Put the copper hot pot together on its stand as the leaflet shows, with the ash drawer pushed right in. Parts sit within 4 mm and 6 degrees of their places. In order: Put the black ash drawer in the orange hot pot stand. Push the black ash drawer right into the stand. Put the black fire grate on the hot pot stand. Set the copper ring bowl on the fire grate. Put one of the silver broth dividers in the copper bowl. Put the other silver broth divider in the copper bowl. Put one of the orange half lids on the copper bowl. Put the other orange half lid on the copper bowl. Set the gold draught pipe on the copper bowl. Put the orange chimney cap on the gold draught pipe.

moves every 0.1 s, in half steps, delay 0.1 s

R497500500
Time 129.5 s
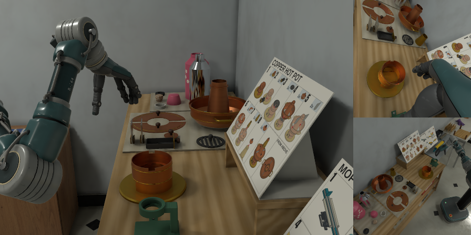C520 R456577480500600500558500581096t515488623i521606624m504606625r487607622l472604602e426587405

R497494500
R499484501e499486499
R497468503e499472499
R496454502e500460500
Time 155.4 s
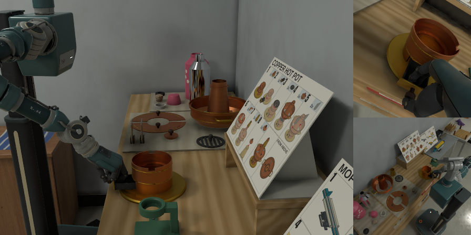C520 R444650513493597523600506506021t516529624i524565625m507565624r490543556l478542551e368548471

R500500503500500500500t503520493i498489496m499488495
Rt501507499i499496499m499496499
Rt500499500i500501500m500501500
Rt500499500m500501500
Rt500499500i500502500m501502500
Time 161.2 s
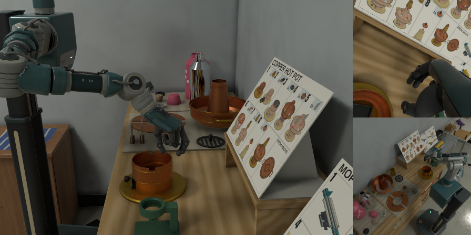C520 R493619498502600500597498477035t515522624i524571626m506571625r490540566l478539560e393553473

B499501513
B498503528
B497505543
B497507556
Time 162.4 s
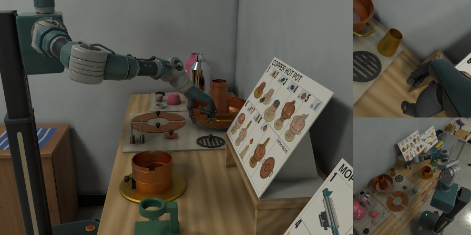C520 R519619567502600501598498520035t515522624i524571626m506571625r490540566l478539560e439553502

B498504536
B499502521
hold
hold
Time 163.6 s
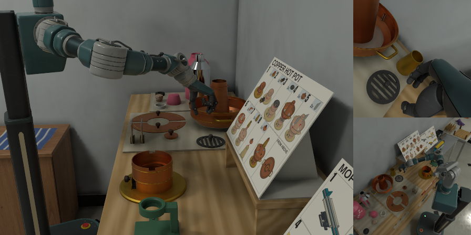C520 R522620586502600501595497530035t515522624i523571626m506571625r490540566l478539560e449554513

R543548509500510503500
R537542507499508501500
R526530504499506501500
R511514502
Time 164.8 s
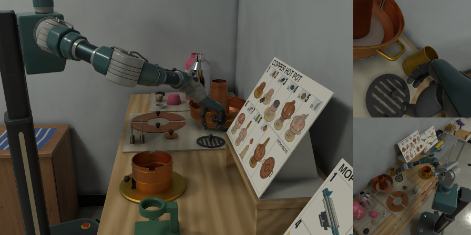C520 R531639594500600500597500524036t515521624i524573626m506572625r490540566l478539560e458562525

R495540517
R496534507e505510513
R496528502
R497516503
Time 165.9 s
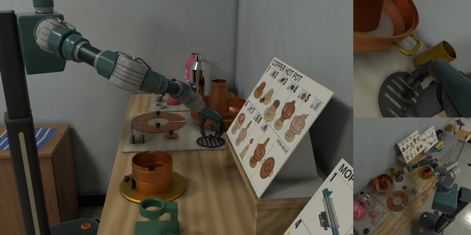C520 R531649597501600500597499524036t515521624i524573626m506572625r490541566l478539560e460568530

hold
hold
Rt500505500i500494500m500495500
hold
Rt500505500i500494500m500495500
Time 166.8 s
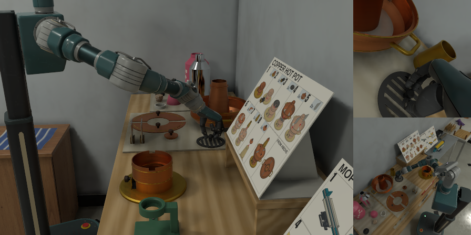C520 R531649597501600500597499524019t515529624i524562626m506563625r490540566l478539560e460568530

Rt500504500i500494500m500495500
Rt500500499i500493500m500495500
Rt500499500i500493500m500498500
Rt500505499i499497499m500499499
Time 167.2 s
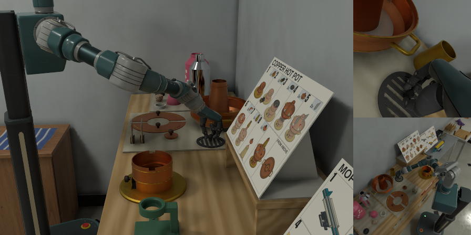C520 R531649597501600500597499524012t515530624i524555627m506558626r490541566l478539560e460568530

Rt501512497i499497497m500497498r500500498l501500498
Rt501513497r500500497
Rt501511497r500500497l501501497
R496484499i499496499r500500497
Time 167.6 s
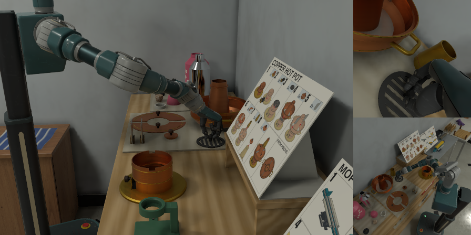C520 R531649597501600500597499524010t515532624i524555625m506559625r490540564l479539558e460568530

R496464496t501509498m500495498r500500497l501500498
R486444482i498495499r500500497l500500498
R468436460t501510497i498494498m500494497r500500497l500500498
R452436437t501512497m499493497l500500498
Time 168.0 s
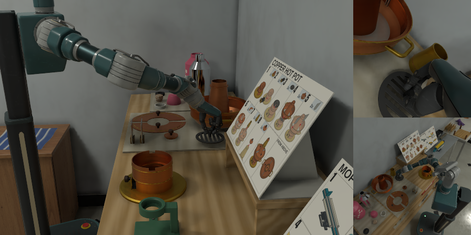C520 R529642594501600500597499524010t515532624i524556626m507559625r490540561l479540555e458565527

R444442425t501513496i499493497r500501497l500501498
R442448421l500501498
R444452419l500501498
R442454418r499501498
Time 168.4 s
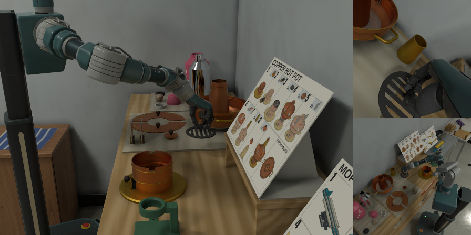C520 R518631578501600500597499524009t515533624i524554625m506559625r490541558l479541552e447556512

R442456418
R439462415
R439468412
R439472412
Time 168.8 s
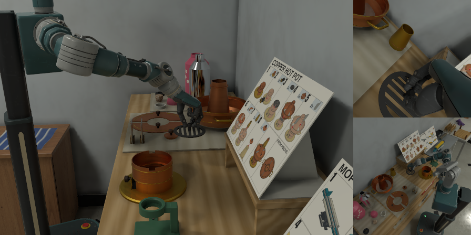C520 R507623561501600500597499524009t515533624i524554625m506559625r490542556l478541551e430547499

R439476412e409460469
R438482411499502501500
R436486410
R436494410
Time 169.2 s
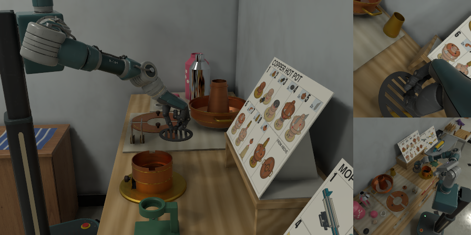C520 R494618542501600500597499523009t515533624i524554625m506559625r490542556l478541551e411538492

R436496410
R438502414
R442508421500498500500
R456516438
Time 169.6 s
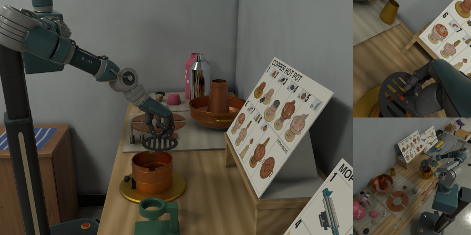C520 R482618523501600500597499523009t515533624i524554625m506559625r490542556l478541551e394528491

R473522462e493488505
R487522485499500501500
hold
Rt502512496i498495498m500492496r500501500l500501500
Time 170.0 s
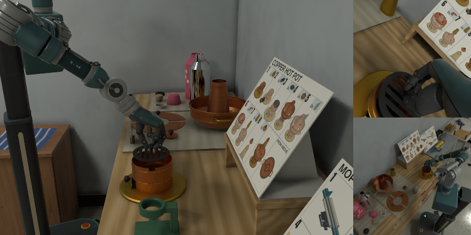C520 R477622515501600500597499524009t515533624i524554625m506559625r490542556l478541551e390523492

hold
hold
R499500504
hold
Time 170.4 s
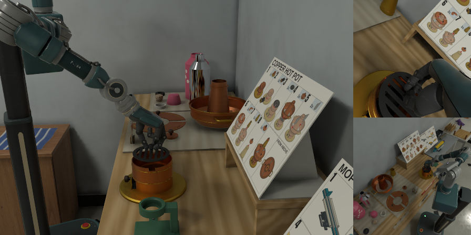C520 R477622516500600500597500524009t515533624i524555625m506559625r490543556l478542551e390523492

R500506503500498500500
R501510501501494499500
R503518500501494499500
R503522500501496499500
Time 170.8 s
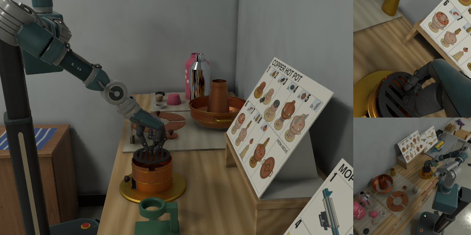C520 R477624515501600501597499526009t515533624i524555625m506559625r490543556l478542551e392523492

R500526503
R499528504
R497532506
R499532504
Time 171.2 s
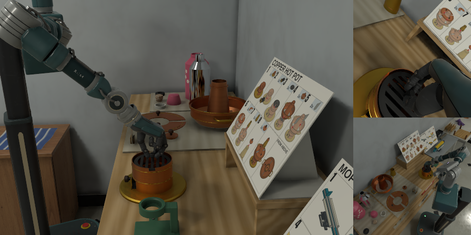C520 R477630514501600501596498527009t515533624i524555625m506559625r490543556l478542551e396525492

R499526507
R499518504
R497512506
R497510506
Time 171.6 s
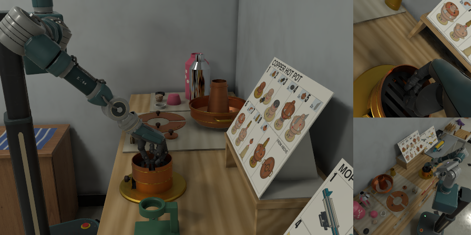C520 R478635514501600501596498527009t515533624i524555625m506559625r490543556l478542551e397529491

hold
hold
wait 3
R497502506t500506498i500498499m500496498
Rt500499500i500499500m500499500
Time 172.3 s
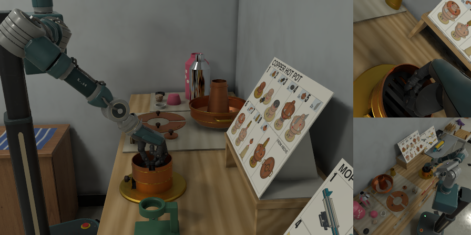C520 R478636515501600501596498527009t515532624i523554625m506558625r490543556l478542551e397531491

Ri500501500m500501500
Rt500499500i500502500m500502500
Rt500498500i500503500m500502500
Rt500497500i500503500m500503500
Rt500492500i500512500m500509500r500499502l501498502
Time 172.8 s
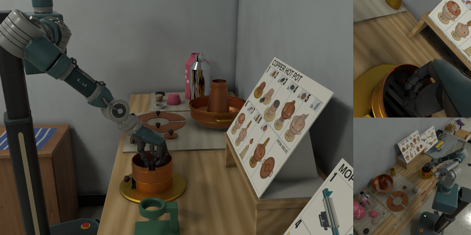C520 R477637515501600501596498527014t515530624i524557625m506561625r490543556l478542551e397531491

Rt500488500i500516500m500513500r500498506l500499503
R499500504t500484500i500518500m500516500r500500505l501498505
Rt500485500i500517500m500515500r500499503l500499504
Rt500491500r500500502
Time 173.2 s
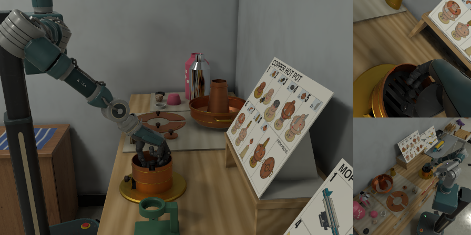C520 R477637515501600501596498527041t515518624i524573625m506574625r490541561l478540554e397531491

Rr500500502l500500502
Rr500500502
Rr500500502l501500502
R499488504r500500502
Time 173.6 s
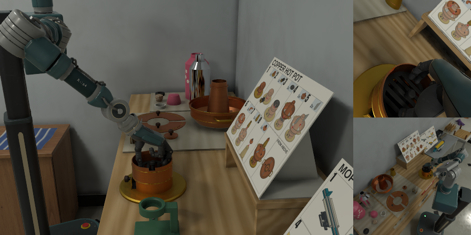C520 R477637515501600501596498527060t515509624i524584625m506584625r490541564l478540558e397531491

R499466504
R501450511r500499501
R507448525
R519452550
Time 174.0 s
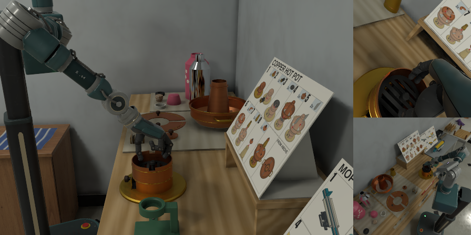C520 R478629515502600501596498527060t515509624i524584625m506584625r490541566l479539559e397526492

R535456575
R547458594500502503500
R552464601499504504500
R553468602497506506500
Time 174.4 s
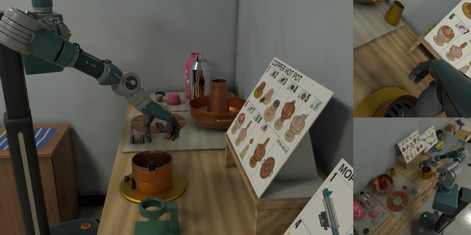C520 R485620530500600501596500527060t515509624i524584625m506584625r490540566l479539559e397529491

R553470602497506506500
R553472602499506504500
R552474604499506504500
R553474605499506504500
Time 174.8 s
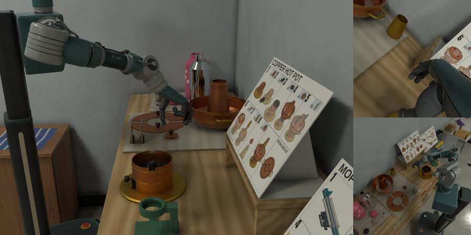C520 R497615551496600500597504522060t515509624i524584625m506584625r490540566l479539559e413538493

R553476605499506507500
R552478604499504507500
R552476604497504506500
R550476602499506504500e595528571
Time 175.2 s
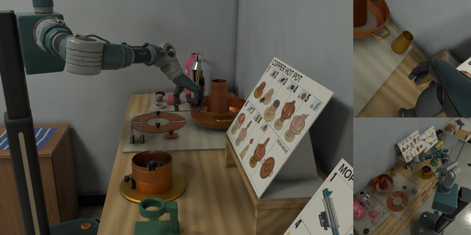C520 R508610572491600499598509519060t515509624i524584625m506584625r490540566l479539559e434548502

R550476602499506504500e590516576
R550478602499506504500
R550480602497506506500
R552478601499506504500
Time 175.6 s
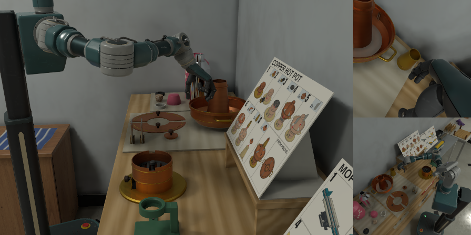C520 R519606594487599498598513514060t515509624i524584625m506584625r490540566l479539559e454553518

R550478602500506506500
R550478602500506506500
R550476602499504504500
R552476601499504504500
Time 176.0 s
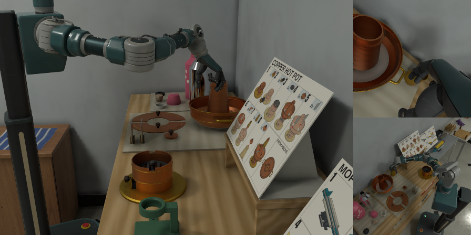C520 R530602615482598498598518510060t515509624i524584625m506584625r490540566l479539559e468554540

R552476601499504504500e534484626
R549478601500504503500e524478628
R547478597
R539480582
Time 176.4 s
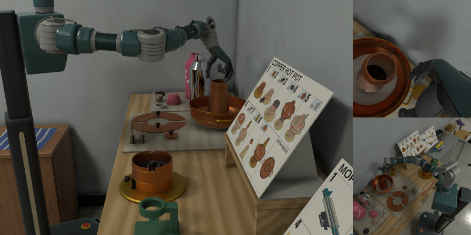C520 R541597636478598498597522507060t515509624i524584625m506584625r490540566l479539559e476551566

R530486562
R517490537
R506496514
hold
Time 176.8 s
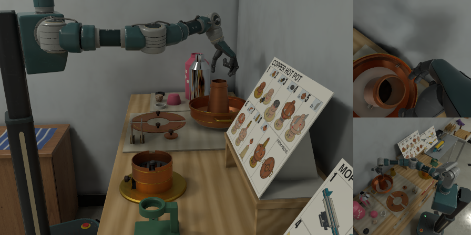C520 R548595647478598498597522507060t515509624i524584625m506584625r490540566l479539559e476548585

hold
R496500502
R492508512t500495500i500506500m500506500
R487522526500502500500t500489500i500511500m500511500
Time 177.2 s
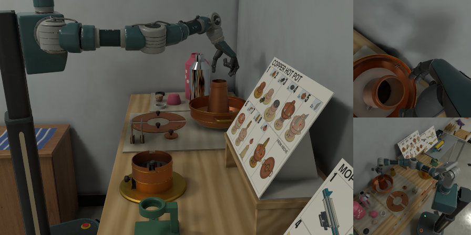C520 R548595647479598498598521507061t515509624i524584625m506584625r490540566l479539559e476548585

R485534532t500485500i500514500m500516500
R486538528t500487499i500513500m500514500
R490538517t500492499
R493538507
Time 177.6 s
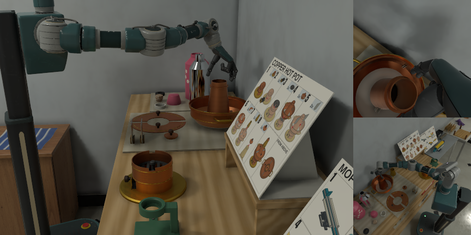C520 R546602653479598499598521507094t515493624i524602625m506602625r490540566l479539559e475551589

R496538502
R497534500
R496526502
R496512502
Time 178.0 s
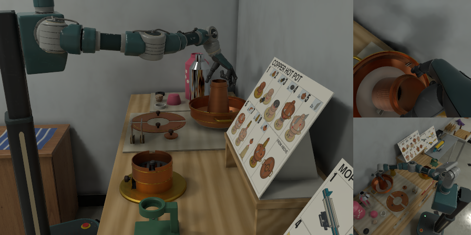C520 R545610653479598499597521506096t515490624i524603625m506604625r490540566l479539559e474555590

hold
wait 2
Rt500508501i500496500m500495500
hold
Ri500496500m500495500
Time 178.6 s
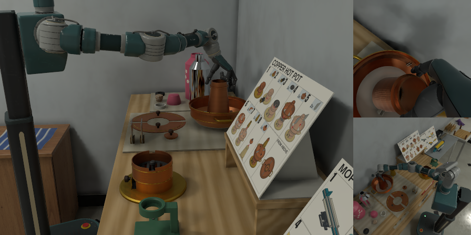C520 R545611653479598499598521506095t515492624i524601626m506603625r490540566l479539559e474556591

Rt500504500i500496500m500495500
Rt500504500i500495500m500495500
Rt500504500m500495500
Rt500504500i500496500m500495500
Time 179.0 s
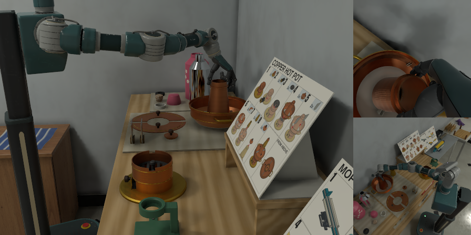C520 R545611653479598499598521506080t515500625i524595626m506595625r490540566l479539559e474556591

Rt500504500i500496500m500495500
Rt500504500i500496500m501495500
Rt500499500i500496500m501495500
Rt500504500i500499500m500498500
